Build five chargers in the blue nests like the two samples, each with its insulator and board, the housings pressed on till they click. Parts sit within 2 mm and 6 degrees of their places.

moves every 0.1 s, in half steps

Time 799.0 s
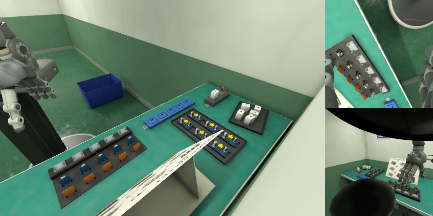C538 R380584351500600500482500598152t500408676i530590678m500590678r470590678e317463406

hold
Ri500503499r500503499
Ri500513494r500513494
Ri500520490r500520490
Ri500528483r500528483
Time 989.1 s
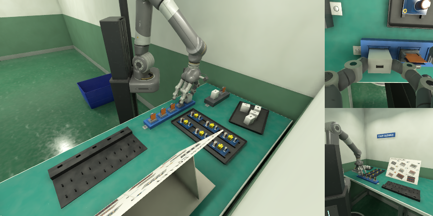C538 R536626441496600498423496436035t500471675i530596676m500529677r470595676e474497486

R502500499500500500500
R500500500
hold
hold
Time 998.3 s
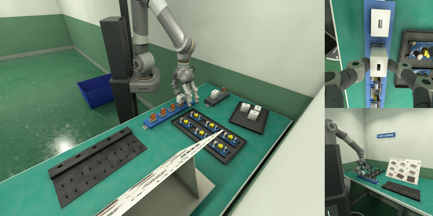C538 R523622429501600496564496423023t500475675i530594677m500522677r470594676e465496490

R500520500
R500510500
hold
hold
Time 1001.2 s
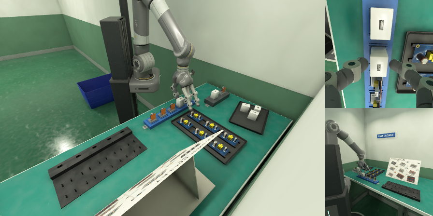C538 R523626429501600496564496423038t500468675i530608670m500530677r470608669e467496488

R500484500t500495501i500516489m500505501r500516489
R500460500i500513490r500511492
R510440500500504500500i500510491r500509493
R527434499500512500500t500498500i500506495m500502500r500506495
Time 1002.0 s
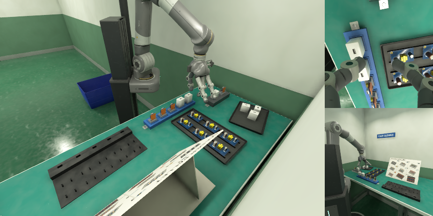C538 R545611428500600496542497409047t500464676i530625657m500534678r470624657e472497485

R617500493500540500500
R619502492499540498500
R618502490498542497500
R617500493499542496500
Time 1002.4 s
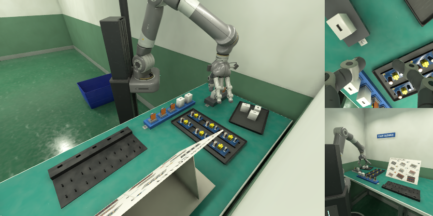C538 R572611426499600496510496401047t500464676i530624657m500534678r470624657e491502475

R617500493500542497500
R616500492500542497500
R616502492499542498500
R616502492498538497500
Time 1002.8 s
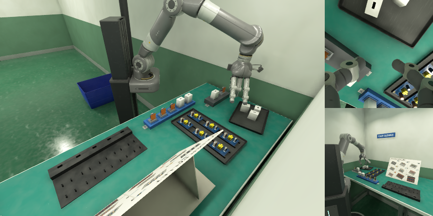C538 R598611424497600497477496403047t500464676i530624657m500534678r470624657e512512469

R612510493498534497500
R601520491499530498500e578570479
R579534493500524497500
R549550494499518496500
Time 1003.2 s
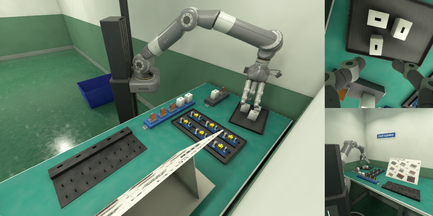C538 R618617423497600497457496410047t500464676i530624657m500534678r470624657e530528465

R524550498499512496500
R507542499
R499530498499502498500
hold
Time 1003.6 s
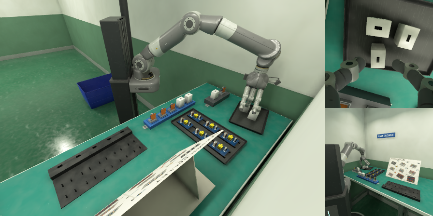C538 R620625423498600496453496412047t500464676i530624657m500534678r470624657e534532464

R500500500
hold
Rm500499500
R500506500t500505500m500495500
R498516501500498500500
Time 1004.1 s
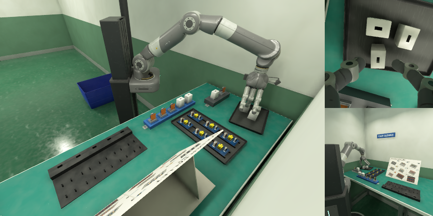C538 R620626423498600496453496412046t500464676i530624657m500533678r470624657e534532464

R498524501m500495500
R498524501t500505500m500495500
R500520500t500505500m500495500
R501514502m500495500
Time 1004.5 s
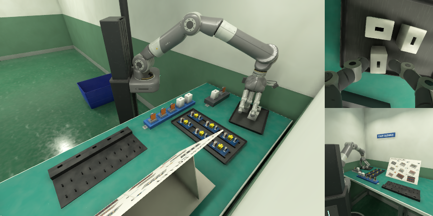C538 R620631423498600496453496412033t500470676i530624657m500527678r470624657e534533464

R500510500t500504500m500495500
Rt500504500m500495500
R500502500t500501500m500498500
Rt500508497i500498501m500486495r500497503
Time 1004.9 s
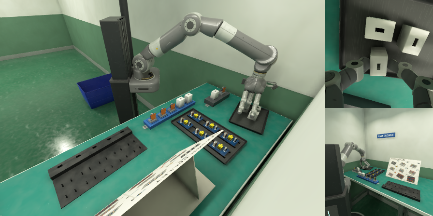C538 R620632423498600496453496412027t500473676i530624657m500523679r470624657e535533464

Rt500517494i500495504m500473488r500493506
Rt500523491i500493506m500465483
Ri500492506r500492506
R500482500t500523491i500492506m500466484r500492506
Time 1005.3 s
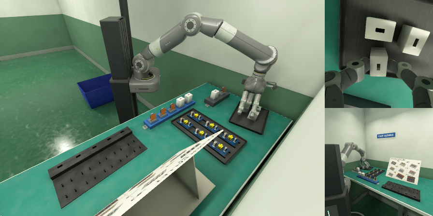C538 R620632423498600496453496412023t500475675i530616664m500521677r470616664e535533464

R500456500i500492506r500492506
R496428501500496500500i500492505r500492505
R490412500500492500500i500492505r500492505
R459424497500486500500i500492505r500492505
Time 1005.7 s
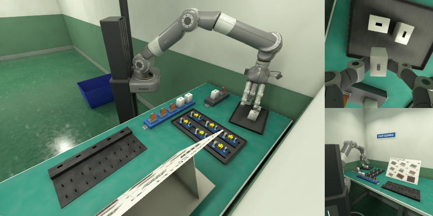C538 R618616423499600496458496410023t500475675i530606671m500522677r470606671e531529465

R417452495501476502500i500492505r500492505
R385476494501468502500
R375490495500464500500
R374498496501460502500e403438511
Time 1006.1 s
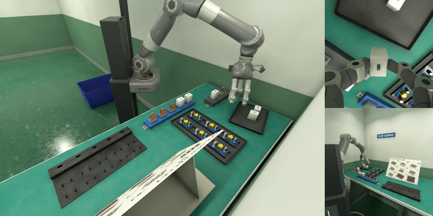C538 R592611422500600496482496402023t500475675i530600675m500522677r470600675e512513468

R374500496500458503500e405448512
R373500494500458503500
R374498496501456502500
R374498493501456502500
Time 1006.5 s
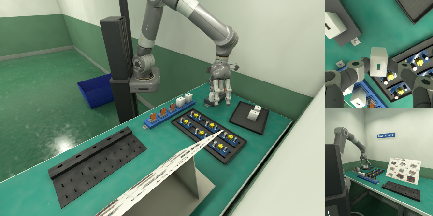C538 R564611421502600496516495401023t500475675i530599675m500522677r470599675e491502473

R374500493500458503500
R375500495500458503500
R373500494501460502500
R377498493501464502500
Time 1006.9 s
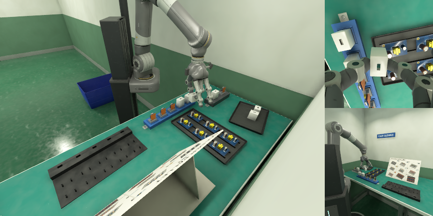C538 R536611419504600496546495411023t500475675i530599675m500522677r470599675e473497483

R384498493500468503500
R398502494501474504500
R412502496501480504500
R433506497500486503500
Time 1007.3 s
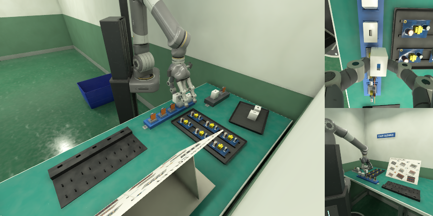C538 R514612419504600496562495422023t500475675i530599675m500522677r470599675e462496492

R453510496
R475510497501498502500
R492506499
hold
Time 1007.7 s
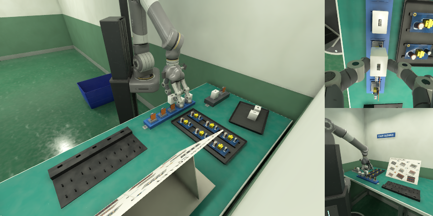C538 R509613418503600497564496423023t500475675i530599675m500522677r470599675e460496493

hold
R502500499
R502506499500502503500
R502514499
